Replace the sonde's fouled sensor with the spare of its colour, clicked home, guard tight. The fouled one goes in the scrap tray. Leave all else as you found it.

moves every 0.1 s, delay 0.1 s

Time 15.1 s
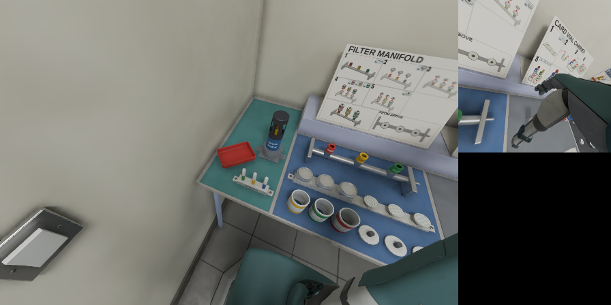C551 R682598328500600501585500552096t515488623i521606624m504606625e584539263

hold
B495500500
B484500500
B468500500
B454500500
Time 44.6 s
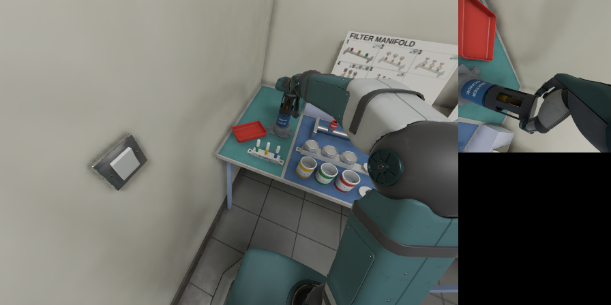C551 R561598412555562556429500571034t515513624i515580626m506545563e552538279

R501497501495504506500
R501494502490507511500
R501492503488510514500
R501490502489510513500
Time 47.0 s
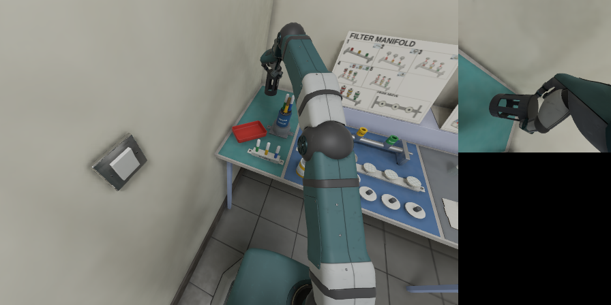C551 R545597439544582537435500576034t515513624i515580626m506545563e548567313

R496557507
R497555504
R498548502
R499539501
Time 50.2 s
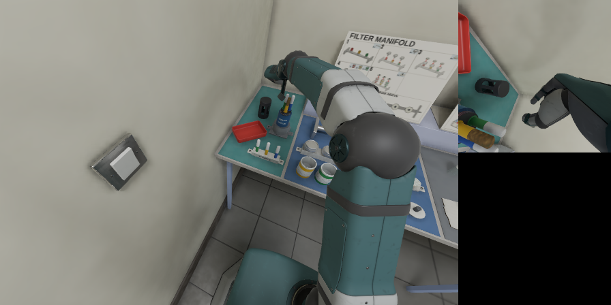C551 R553596422551567554428498570015t515525625i515565625m506543574e551541285

R518503465507498491500
R513507476504499494500t500504500m500500501
R507511487502499496500t501505499i501495499m500500499
R504510495t500501500i500500499m500501500
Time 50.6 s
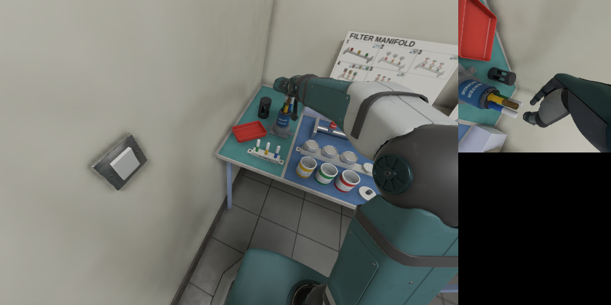C551 R558597409556555562426499567009t515530624i515563626m506543574e552536275

Ri500501500
Rm500500501
hold
R500501500
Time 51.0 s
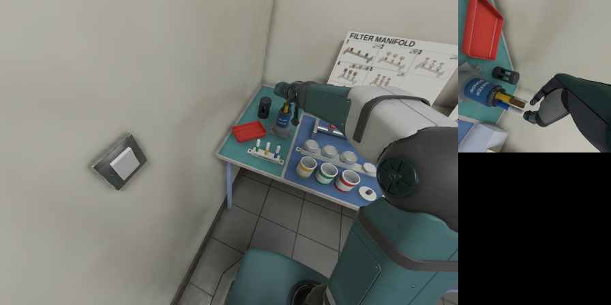C551 R559599408557554562426500567008t515530625i516563626m506544575e552536275

R500506501
R501512501
R501515501
R501514500
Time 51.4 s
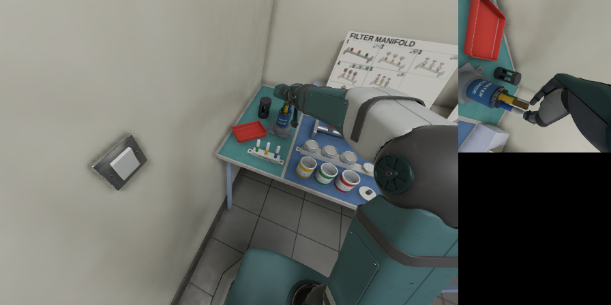C551 R559602409557554562426500567008t515530625i516563626m506544575e552537276

R500508500
R500503500
hold
Rt500506500i500495500
hold
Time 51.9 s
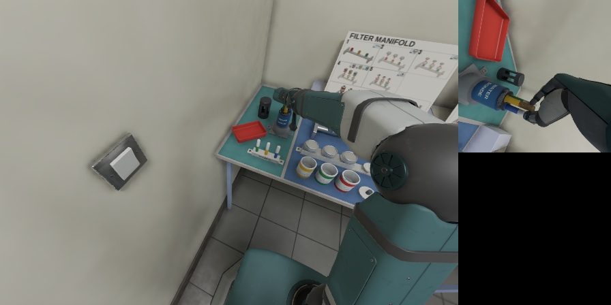C551 R559605409557554562426500567008t515530625i516563626m506544575e552537278

Rt500506500i500494500
Rt500501500i501496500
Rt501512496i502488496m500500498
Rt502524490i504477489m500500497
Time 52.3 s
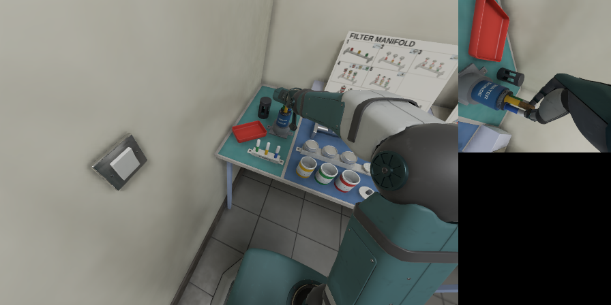C551 R559605409557554562426500567002t515534625i516558626m506543574e552537278

Rt504532484i506469483m500500497
Rt504531485i505470484m500500497
Rt503531485i503470484m500500497
Rm500500497
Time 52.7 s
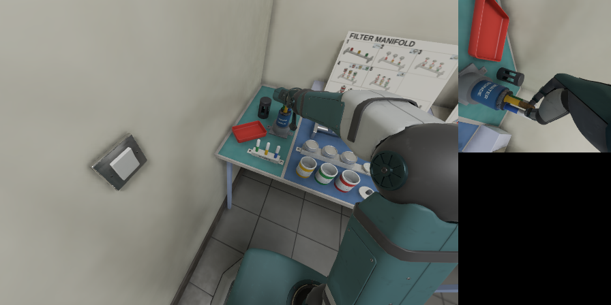C551 R559605409557554562426500567000t515536624i516557625m506544570e552538278

Rm500500497
hold
R500496500t505532485i506470484m500500497
R500492500
R500489500t505533484m500500497
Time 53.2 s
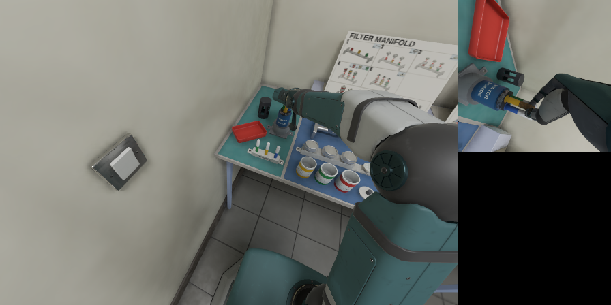C551 R559605409557555562426500567000t515536624i516557625m506544567e552537277

R500488499500501501500
R496493500497502505500m500501497
R488497501494504511500
R475504502489509522500
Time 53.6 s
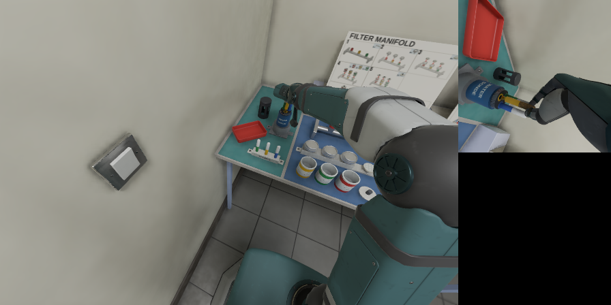C551 R558601409555558560427498569000t515536624i516557625m506544564e551537277

R463513503484515531500
R455519505479520536500
R452523505478524536500
R456531504479524531500
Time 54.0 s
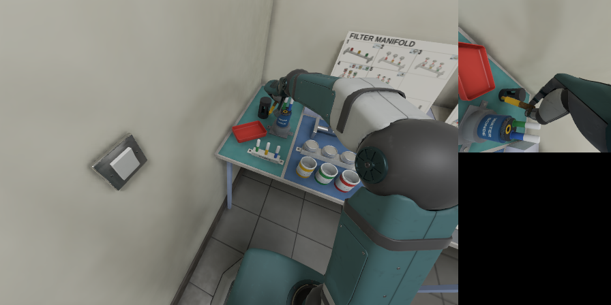C551 R542608409533589531448490585000t515536624i516557625m506545563e548542286

R462538503483522524500
R474541502488516516500
R484538501493510509500
R492531500497504504500
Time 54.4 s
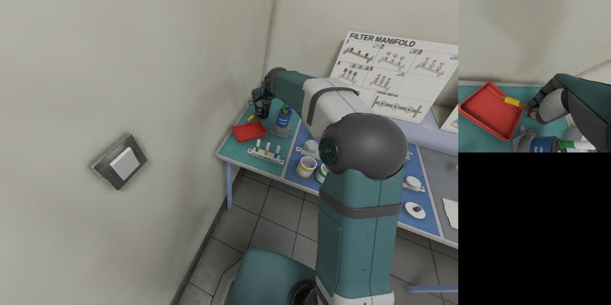C551 R529621409510599505474498596000t515536624i516557625m506545563e545548294

R496523500
R499513500500500500500
hold
hold
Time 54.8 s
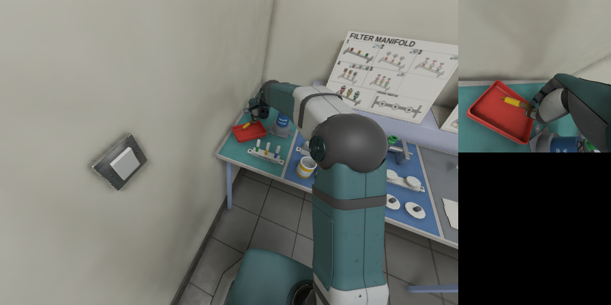C551 R527632409507600501478500597000t515536624i516557625m506545563e544551298

hold
hold
R500508500t505529487i505472486
R500516500t505524490i504477490
R501521500t504521492i503481492
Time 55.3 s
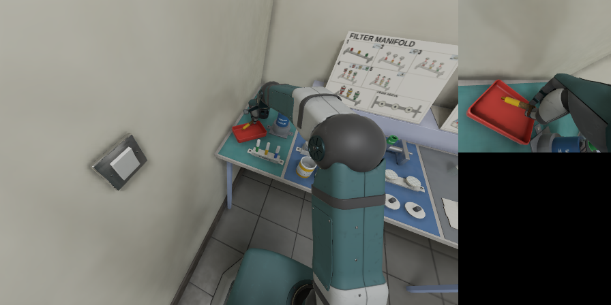C551 R527635409507600502478500597000t515536624i516557625m506545563e544551299

R502520500500501500500t504518494i503483493
R505519501t503516495i503485494
R507518502500502500500t502514495i502486495
R507517501t502513495i501487495
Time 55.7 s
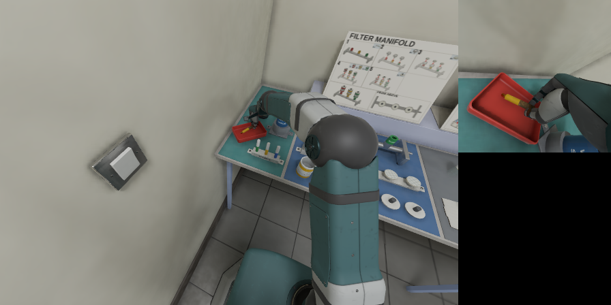C551 R528643410507600501479500598001t516536624i517558626m506545563e544554301

R505513500t502510497i501490497
R504507500t500503499i501497499
R502503500t500498500i501502500
Rt500496500i501504500
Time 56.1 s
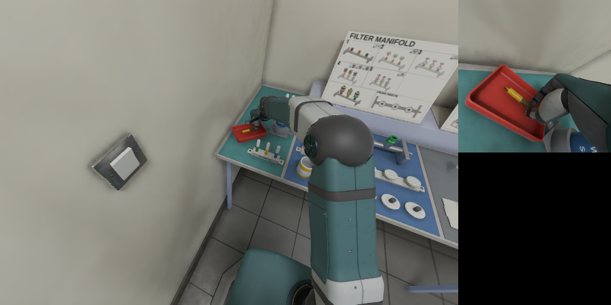C551 R530646410507600501480500598001t517536624i516559626m506545563e545555302

Rt499494500i500505500
Rt499492500i499507500m500499505
Rt499495501i499504500m500499504
Ri499502500m500499508
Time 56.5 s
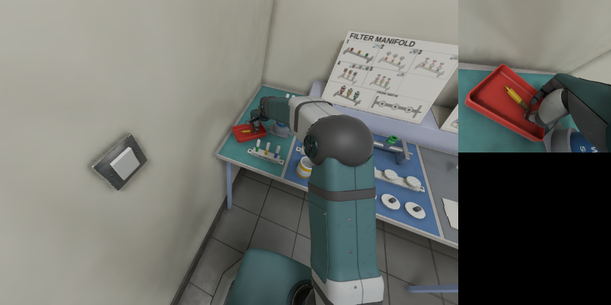C551 R530646410507600501480500598011t516528624i516565626m506544566e545555302

hold
Rm500501504
Rm500500502
Rm500500502
Rm500500502
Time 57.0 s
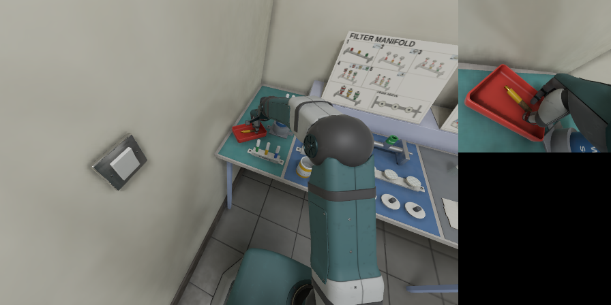C551 R530646410507600501480500598012t516528625i516566626m506543572e545555302

R500498500m500500502
R500487500
R501476497501498499500t500503499i500499499
R503471482506490493500i500498500
R504472466512481486500
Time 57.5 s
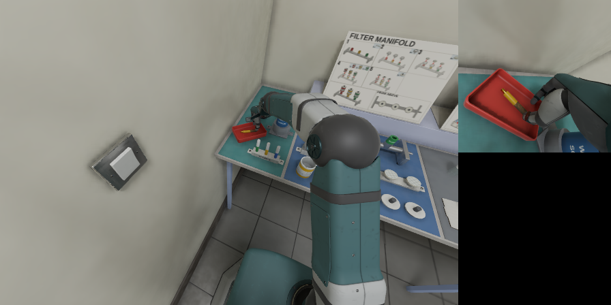C551 R530639407511599505474498597009t516530624i516565625m506543574e545550297

R506475452518473479500
R507480444520470473500
R508483442521471470500
R508485443521474470500
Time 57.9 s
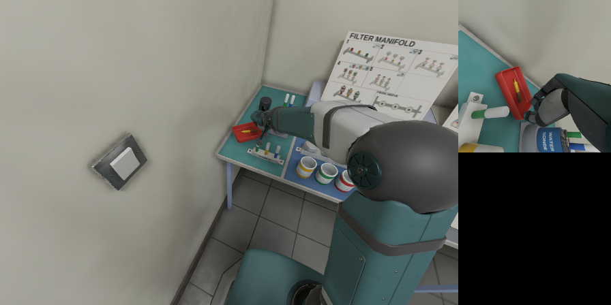C551 R534630390532588536441489580008t516530624i516564626m506543574e547539280

R508487450519478472500
R507491459515483476500
R505499473510489483500
R504507484506494490500
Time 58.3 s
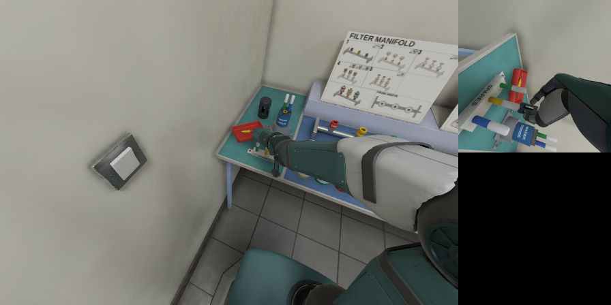C551 R537624371545558568417498556008t516530624i516564626m506543574e549531258

R502507494503498495500
R501503498
R501501499500500500500
hold
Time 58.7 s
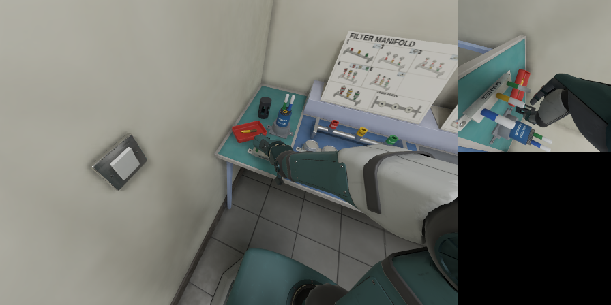C551 R538626370546554571416500554008t516531624i516564626m506543574e549531258

hold
R500506501
R499512502
R499516502
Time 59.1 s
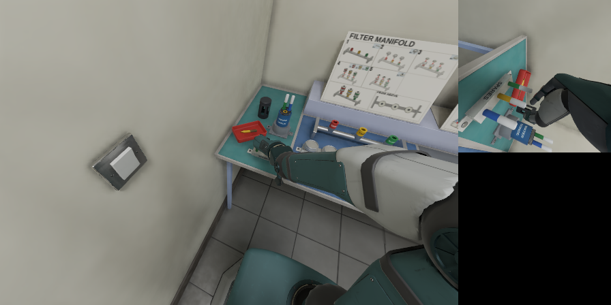C551 R538628370546554570416500554008t516530624i516564626m506543574e549531258

R500514501
R500509500
hold
hold
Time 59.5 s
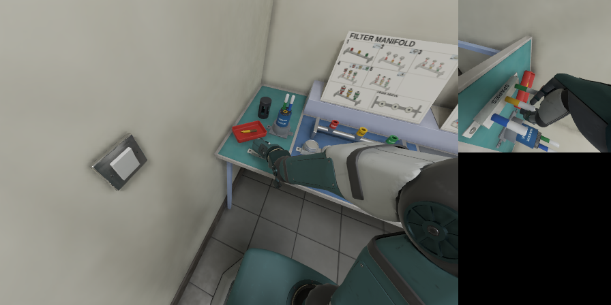C551 R538632370545554571416500554008t516530624i516564626m506543574e548533264

Rt500503500i500494500
hold
Rt499503501i500494500
Rt500503501i501494500
Rt500501500i501496499
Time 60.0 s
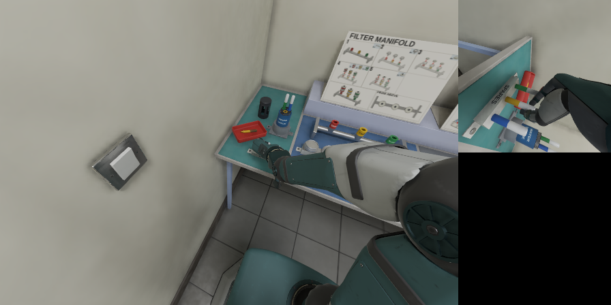C551 R538632370545554571416500554003t515533625i516559626m506543574e548533264

Rt501508497i502491497m500500499
Rt501514494i502486494m500500497
Rt502516494i502486494
Rt501517494i502485494m500500497
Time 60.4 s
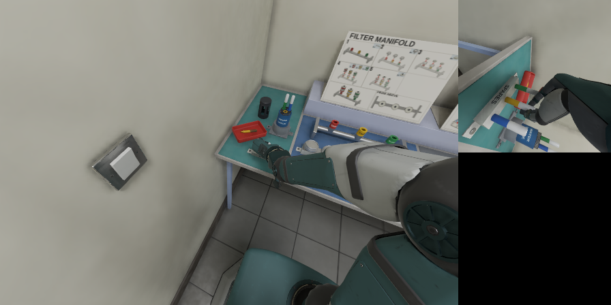C551 R538632370545554571416500554001t515533624i516556626m506543573e548533264

Rm500500497
Rm500500497
Rt502516495m500500497
hold
R500498500m500500497
R501489500
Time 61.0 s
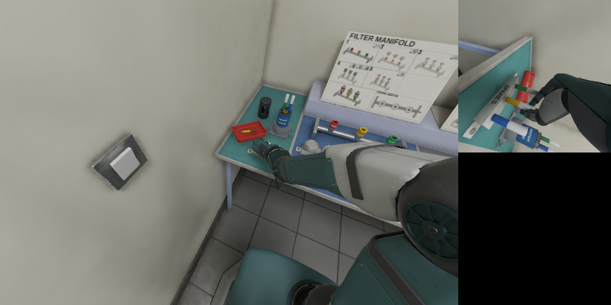C551 R538632370545554570416500554001t515534624i516556625m506544567e548533263

R502479503
R508472514500502500500m500500497
R515470527500504500500
R521470537500505500500
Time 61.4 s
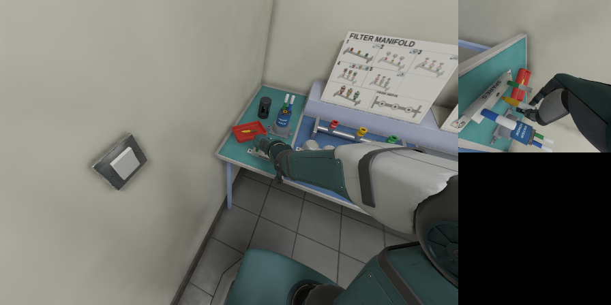C551 R540624374547554570417500556001t515534624i516556625m507544564e549532260

R523470541500506500500m500501499
R525469542500506500500
R525469542500505500500
R524471540500505500500
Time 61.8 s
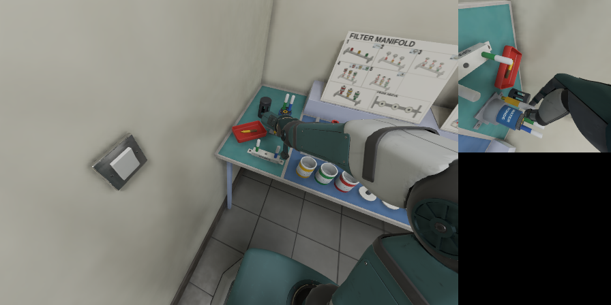C551 R549611390552555565422500562001t515534624i516556625m507545563e550533266

R522473538501504500500
R518477532501503500500
R515482526501503500500
R510492517
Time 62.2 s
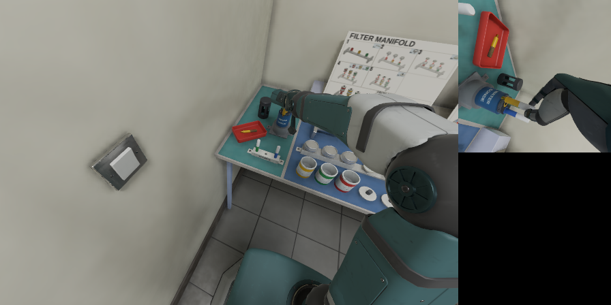C551 R557601405556555562425500567001t515534624i516556625m507545563e552536274

R506501509
R503504503
hold
hold
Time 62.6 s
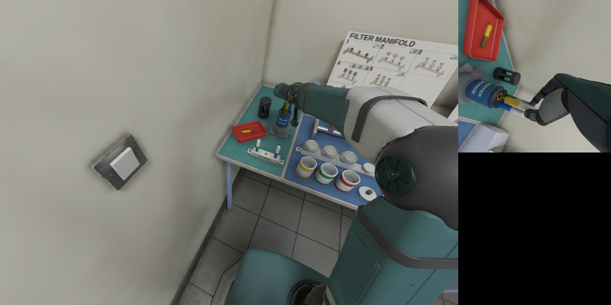C551 R559601409556554562426500568001t515534624i516556625m507545563e552537276

R500500500
hold
R499502501
R499503501
hold
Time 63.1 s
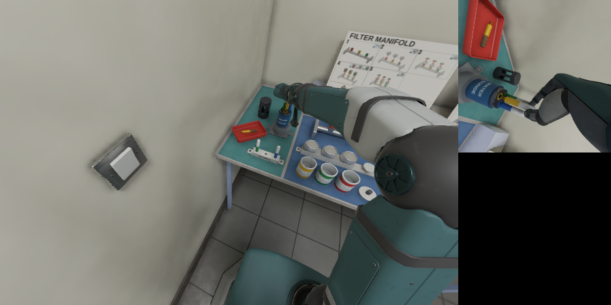C551 R559601409556554562426500567001t515534624i516556625m507545563e552537277

R500501500
hold
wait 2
R500501499
R500502499
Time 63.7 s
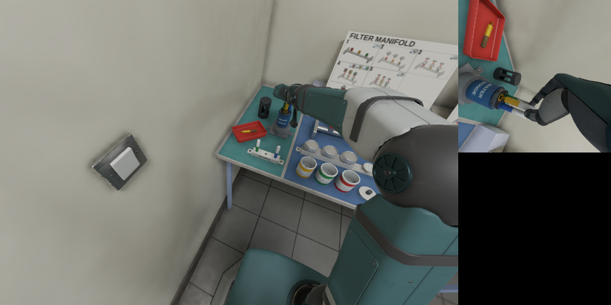C551 R559602409556554562426500567001t515534624i516556625m507545563e552537277

R500503500
R500503500
R501503500
hold
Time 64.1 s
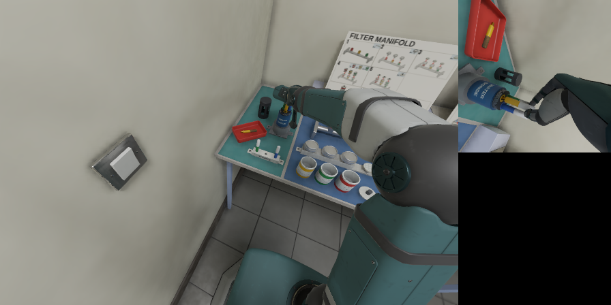C551 R559603409556554562426500567001t515534624i516556625m507545563e552537277

R500501500
hold
hold
R501502499
R501504499
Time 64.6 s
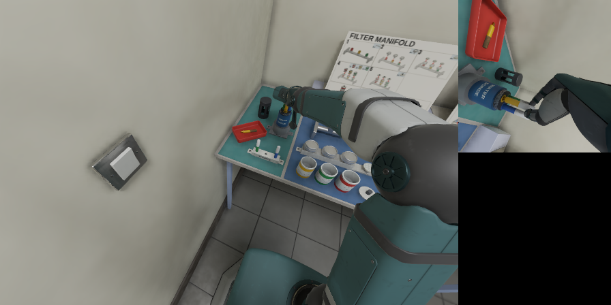C551 R559603409556554562426500567001t515534624i516556625m507545563e552537277

R500504499
R500503500t502512496i502489496
R500502500t501504499i501496499
Rt500499500i500501500
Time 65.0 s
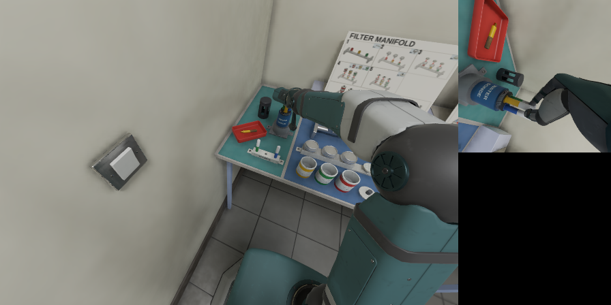C551 R559605409556554562426499567002t516534624i516557625m507545563e552537278

Rt500497500i500503500
Rt500496500i499504500
hold
Rt500499500i499504500m500500502
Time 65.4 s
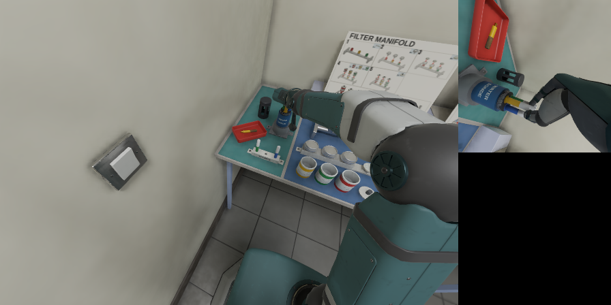C551 R559605409556554562426500567006t515531624i516559626m507545563e552537278

Rm500500504
Rm500499504
Rm500499507
R500498500
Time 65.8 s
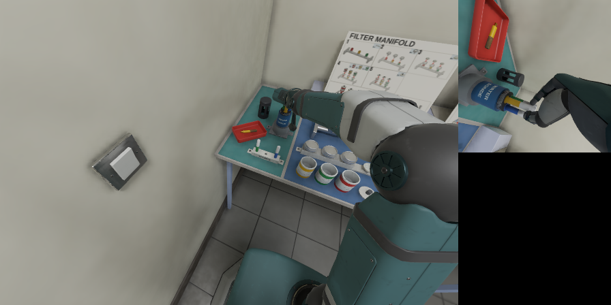C551 R559605409556554562426500567009t515530624i515563626m507544567e552537278

R500489500m499501504
R501479499498502503500t500494500i500506500m499500502
R503479496491509515500t500487500i500513500m500500502
R505485493483518528500t500487500m500500502
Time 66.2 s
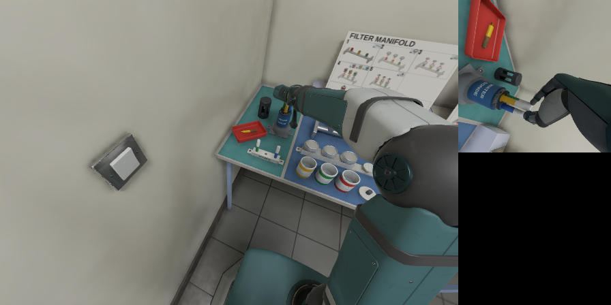C551 R559600408556558560428498569012t515528624i515566626m506544572e552537276

R507489492479526534500m500500502
R508492492478529533500
R507497493481527527500
R505501495486522520500
